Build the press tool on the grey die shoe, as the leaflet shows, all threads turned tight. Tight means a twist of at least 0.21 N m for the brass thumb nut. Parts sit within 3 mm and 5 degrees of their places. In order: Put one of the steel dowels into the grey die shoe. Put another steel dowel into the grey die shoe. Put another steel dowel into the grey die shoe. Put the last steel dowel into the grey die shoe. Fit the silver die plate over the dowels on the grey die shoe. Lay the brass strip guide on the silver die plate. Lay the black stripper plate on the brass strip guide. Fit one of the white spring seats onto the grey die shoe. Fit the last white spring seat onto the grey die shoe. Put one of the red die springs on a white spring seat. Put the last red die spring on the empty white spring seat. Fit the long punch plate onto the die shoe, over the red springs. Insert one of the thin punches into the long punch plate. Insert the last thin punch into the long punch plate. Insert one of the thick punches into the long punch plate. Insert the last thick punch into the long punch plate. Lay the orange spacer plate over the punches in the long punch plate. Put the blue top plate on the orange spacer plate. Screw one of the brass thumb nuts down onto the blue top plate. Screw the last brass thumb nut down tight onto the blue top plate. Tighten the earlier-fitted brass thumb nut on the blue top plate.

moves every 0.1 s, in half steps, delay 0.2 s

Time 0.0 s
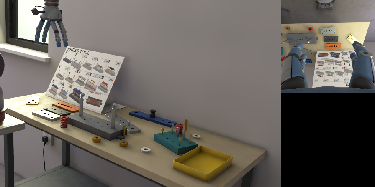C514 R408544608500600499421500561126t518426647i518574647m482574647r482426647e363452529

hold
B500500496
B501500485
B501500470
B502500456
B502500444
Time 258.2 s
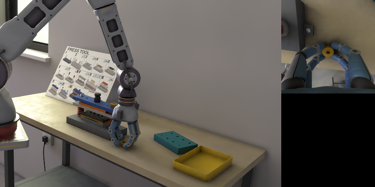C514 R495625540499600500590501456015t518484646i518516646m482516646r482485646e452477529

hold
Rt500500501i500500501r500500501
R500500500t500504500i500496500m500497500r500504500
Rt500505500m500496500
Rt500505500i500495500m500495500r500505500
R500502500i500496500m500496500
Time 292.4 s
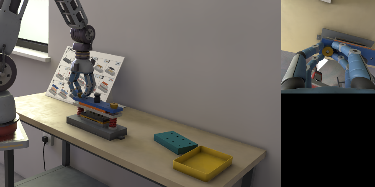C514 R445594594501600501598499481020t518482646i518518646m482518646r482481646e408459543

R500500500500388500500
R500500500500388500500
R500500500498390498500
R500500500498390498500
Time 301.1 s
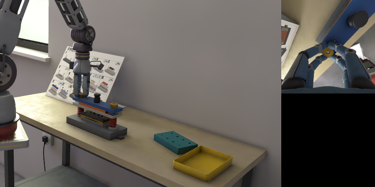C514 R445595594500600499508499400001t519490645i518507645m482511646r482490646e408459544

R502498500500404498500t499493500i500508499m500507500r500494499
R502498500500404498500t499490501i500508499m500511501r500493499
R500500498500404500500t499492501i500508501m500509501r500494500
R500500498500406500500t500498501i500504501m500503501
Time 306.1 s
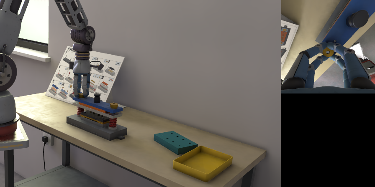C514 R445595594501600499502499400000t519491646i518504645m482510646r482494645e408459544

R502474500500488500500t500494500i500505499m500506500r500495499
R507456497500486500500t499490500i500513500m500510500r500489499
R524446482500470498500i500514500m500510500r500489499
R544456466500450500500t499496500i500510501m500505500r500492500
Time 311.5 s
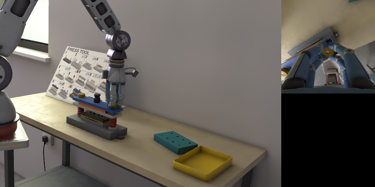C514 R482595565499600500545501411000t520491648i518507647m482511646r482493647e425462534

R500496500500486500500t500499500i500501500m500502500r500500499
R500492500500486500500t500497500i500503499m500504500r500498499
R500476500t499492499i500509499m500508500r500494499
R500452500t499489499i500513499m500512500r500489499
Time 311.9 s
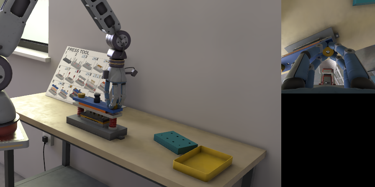C514 R482594565499600500554501416004t520489648i518509647m482513646r482490647e425462534

R500426500t499489499i500516498m500512500r500486498
R500416500t499491499i500513499m500512500r500487500
R498412498t500491500i500510500m500511500r500489501
R498418498t500490500i500509501m500511500r500490501
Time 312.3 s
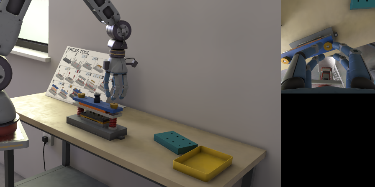C514 R483581565499600500554501416030t519477646i518524646m482525646r482478645e417458529

R498438500i500507501m500508500r500492501
R500462502t500495500m500504500
R500484500m500501500
R500494500m500499500
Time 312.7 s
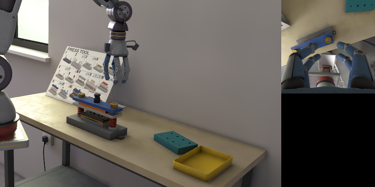C514 R482567565499600500554501416049t519467646i518532647m482535646r482468647e410456526

Rm500498500
hold
hold
hold
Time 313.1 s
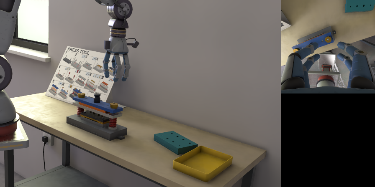C514 R482567565499600500554501416050t519467646i518533647m482534646r482467647e410456525

hold
hold
hold
hold
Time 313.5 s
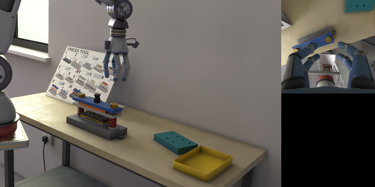C514 R482567565499600500554501416050t519467646i518533647m482534646r482467647e410456525

hold
hold
hold
hold
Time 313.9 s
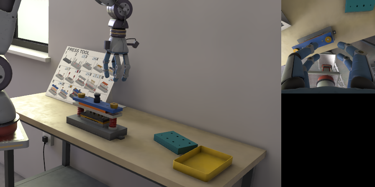C514 R482567565499600500554501416050t519467646i518533647m482534646r482467647e410456525

done
